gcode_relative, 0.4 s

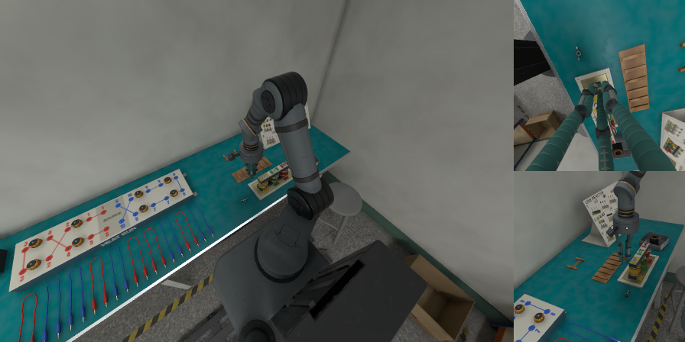R 436 -151 140, 1 0 -100, 90 44 1, 17. Camera 1 125 829, 50 -35 -79, -58 -82 0

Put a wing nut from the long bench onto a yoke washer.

G91 G1 X-13.2 Y-92.4 Z7.4 A-0.1 B0.2 C23.2 S0.0
